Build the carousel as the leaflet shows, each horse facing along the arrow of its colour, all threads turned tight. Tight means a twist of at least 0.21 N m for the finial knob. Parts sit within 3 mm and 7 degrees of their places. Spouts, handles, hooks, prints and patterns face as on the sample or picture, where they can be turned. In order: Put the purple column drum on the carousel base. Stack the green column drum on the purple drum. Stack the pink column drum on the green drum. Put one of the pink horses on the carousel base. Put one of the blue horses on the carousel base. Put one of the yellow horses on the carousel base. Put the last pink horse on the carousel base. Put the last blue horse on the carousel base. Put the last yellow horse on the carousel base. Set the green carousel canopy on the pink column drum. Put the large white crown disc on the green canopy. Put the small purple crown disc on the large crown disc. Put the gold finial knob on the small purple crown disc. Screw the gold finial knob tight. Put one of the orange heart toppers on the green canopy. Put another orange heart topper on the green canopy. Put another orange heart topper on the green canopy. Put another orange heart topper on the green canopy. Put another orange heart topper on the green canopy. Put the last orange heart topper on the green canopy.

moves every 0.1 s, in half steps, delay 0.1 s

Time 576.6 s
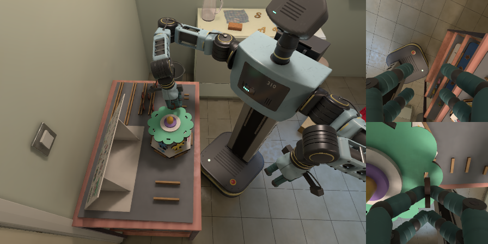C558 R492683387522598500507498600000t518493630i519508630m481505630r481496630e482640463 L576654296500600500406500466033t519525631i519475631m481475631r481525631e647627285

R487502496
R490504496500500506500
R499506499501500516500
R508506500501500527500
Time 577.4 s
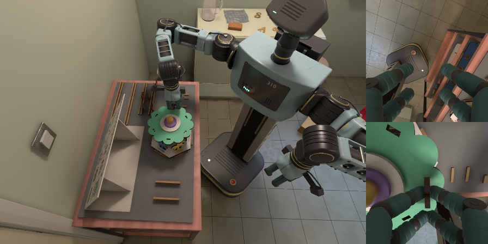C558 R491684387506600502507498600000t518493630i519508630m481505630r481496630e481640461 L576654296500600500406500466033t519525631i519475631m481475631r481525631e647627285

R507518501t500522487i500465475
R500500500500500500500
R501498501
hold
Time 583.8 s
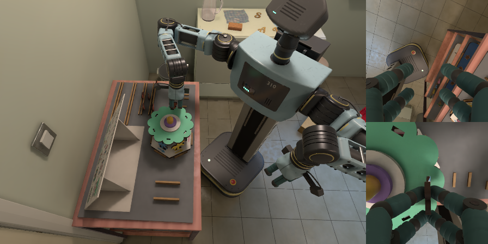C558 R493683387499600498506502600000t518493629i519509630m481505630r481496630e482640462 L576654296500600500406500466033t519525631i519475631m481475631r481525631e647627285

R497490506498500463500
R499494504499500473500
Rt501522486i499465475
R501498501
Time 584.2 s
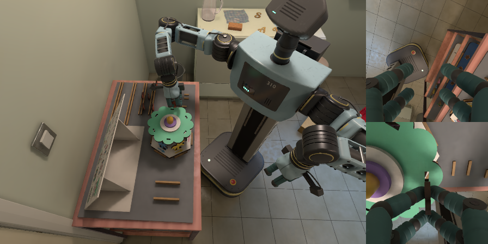C558 R492682387517598497507502600000t518493629i519509630m481505630r481496630e483641464 L576654296500600500406500466033t519525631i519475631m481475631r481525631e647627285

R503498500499500499500
Ri499465475
R501500501i499465475
Ri499465475
R501502501500500503500i499465475
R501506501500500506500i499465475
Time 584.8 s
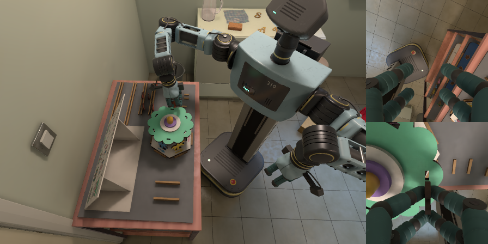C558 R492682387519598496507502600000t519493629i519509630m481505630r481496630e483641465 L576654296500600500406500466033t519525631i519475631m481475631r481525631e647627285

R501510501500500508500i499465475
R501512501501500510500i499465475
R499514501500502511500
R499514501500502511500
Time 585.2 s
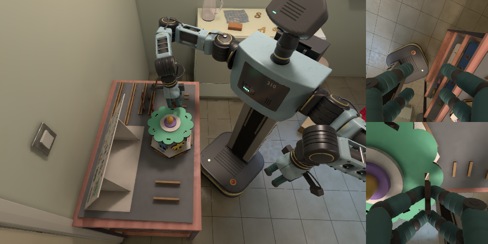C558 R492683387515599497507502600000t519493629i519509630m481505630r481496630e483641465 L576654296500600500406500466033t519525631i519475631m481475631r481525631e647627285

R499512501
R500510503
R497506500
R494504497501500501500
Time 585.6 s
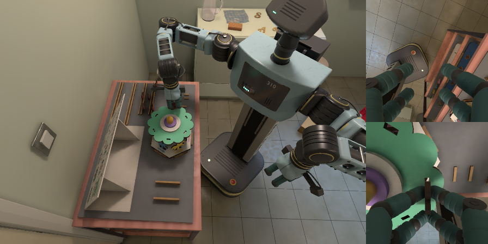C558 R492685387510599497507503600000t519493629i519509630m481505630r481496630e483641465 L576654296500600500406500466033t519525631i519475631m481475631r481525631e647627285

R490502496
R489502494
R490502496500500506500
R497504497500500517500
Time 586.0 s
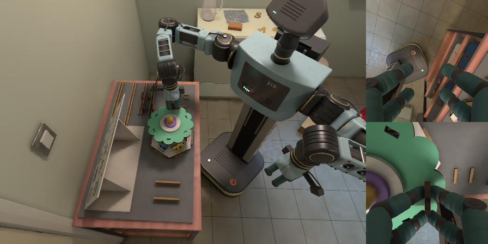C558 R490686387510599497507502600000t518494629i519509630m481505630r481496630e482641464 L576654296500600500406500466033t519525631i519475631m481475631r481525631e647627285

R504506499501500530500
R508508500500500534500
R511512500501500533500
R510512502500500525500t501522487i499465475
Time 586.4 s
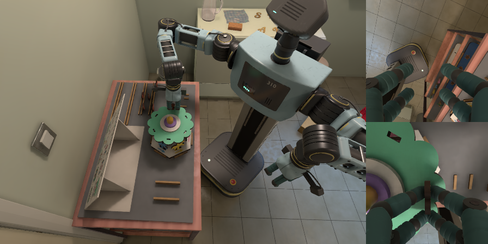C558 R490687387498600498507502600000t518494629i519509630m481505630r481496630e482641463 L576654296500600500406500466033t519525631i519475631m481475631r481525631e647627285

R507514501i499465475
Rt500522487i499465475
R503508500i499465475
hold
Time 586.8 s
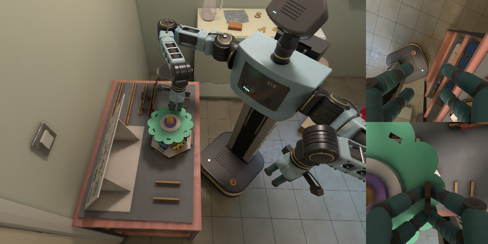C558 R491688387487599498507502600000t519494629i519509630m481505630r481496630e481642462 L576654296500600500406500466033t519525631i519475631m481475631r481525631e647627285

hold
hold
Rt500515493i499475486m500477486r500523486
R503500500t500504498i500494497m500494497r500506497
Rt500499500i500502500m500502500r500498500
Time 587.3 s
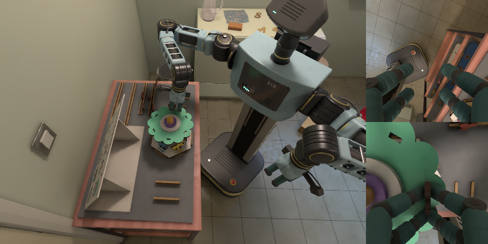C558 R491689387486599498507503600000t518493629i519509630m481505630r481496630e481642462 L576654296500600500406500466033t519525631i519475631m481475631r481525631e647627285

Rt500497500i500503500m500504500r500497500
R501500501t500493500i500506500m500508500r500491500
R503496503t500488501i500509500m500510501r500489501
R503484503t500491501i500509500m500512501r500488501
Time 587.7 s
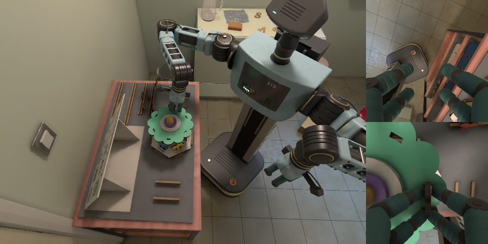C558 R491689386487599498507503600007t518490630i519513631m481509630r481492630e481642462 L576654296500600500406500466033t519525631i519475631m481475631r481525631e647627285

R501466504500498500500i500504500m500510501
R497440508500496500500m500504500r500496500
R490422518501492499500i500499500
R478430541500482497500m500499500
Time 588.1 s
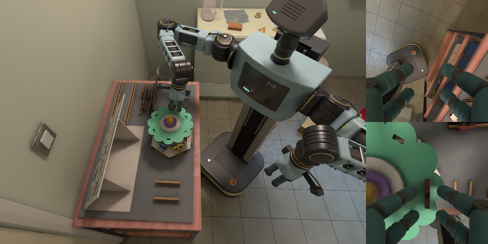C558 R491684387487599498506503600023t518481631i519520631m481520631r481481631e481641462 L576654296500600500406500466033t519525631i519475631m481475631r481525631e647627285

R464456566501470496500
R449494591501456496500
R439526612503444494500
R433550624504432493500
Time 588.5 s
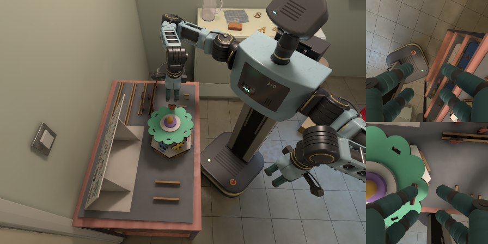C558 R486676395489599497492502600022t518481631i519519631m481519631r481481631e487639472 L576654296500600500406500466033t519525631i519475631m481475631r481525631e647627285

R431566632506424494500e608500602
R432572636506420494500e604504583
R433576638507418496500e595502566
R436578641507418496500
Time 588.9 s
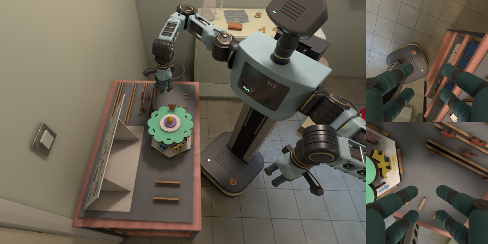C558 R475685416495600496454502589022t518481631i519519631m481519631r481481631e504639489 L576654296500600500406500466033t519525631i519475631m481475631r481525631e647627285

R438578639509420497500
R442574635507428499500
R449566622507438499500
R461552600506454500500e524496510
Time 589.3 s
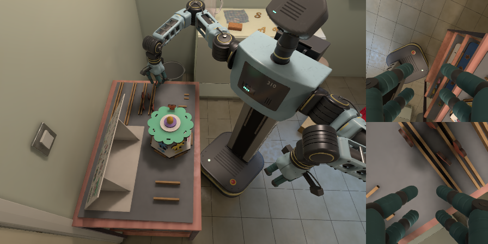C558 R464698438499600497421501561022t518481631i519519631m481519631r481481631e516638496 L576654296500600500406500466033t519525631i519475631m481475631r481525631e647627285

R471538573506468500500e510502504
R484522544504482501500
hold
R499504507501496501500
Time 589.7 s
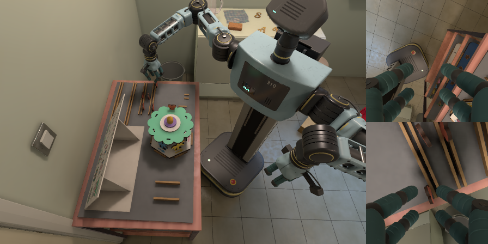C558 R459705451500600500410501543022t518481631i519519631m481519631r481481631e519638497 L576654296500600500406500466033t519525631i519475631m481475631r481525631e647626285

R501500501
hold
hold
R504504507500490500500
R507510516500478500500
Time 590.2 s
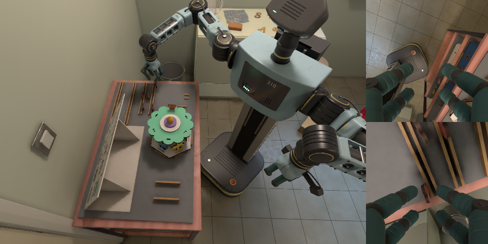C558 R458706452500600500409500542022t518481631i519519631m481519631r481481631e519638497 L576654296500600500406500466033t519525631i519475631m481475631r481525631e647626285

R511520531500462500500
R512530541500450500500
R512548538500454500500
R510562527500468500500e506504503
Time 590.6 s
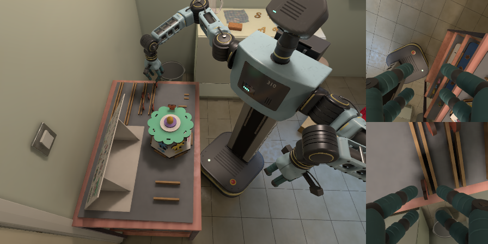C558 R459709456500600500403500525022t518481631i519519631m481519631r481481631e521637498 L576654296500600500406500466033t519525631i519475631m481475631r481525631e647626285

R507560516500482500500
R504548507
R503530503
hold
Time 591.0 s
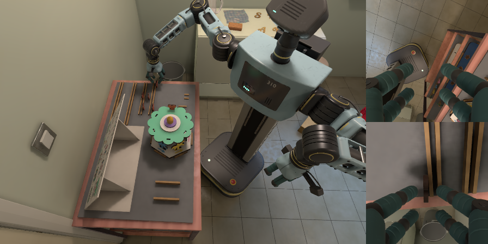C558 R460718460500600500401500511022t518481631i519519631m481519631r481481631e521638498 L576654296500600500406500466033t519525631i519475631m481475631r481525631e647626285

hold
hold
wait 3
R501498499
hold
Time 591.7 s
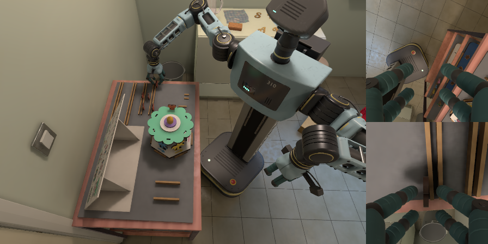C558 R460720460500600500401500511022t518481631i519519631m481519631r481481631e521638498 L576654296500600500406500466033t519525631i519475631m481475631r481525631e647626285

hold
R503498500
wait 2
Rt500504500i500496500m500495500r500505500
hold
R503500500t500504500i500496500r500505500
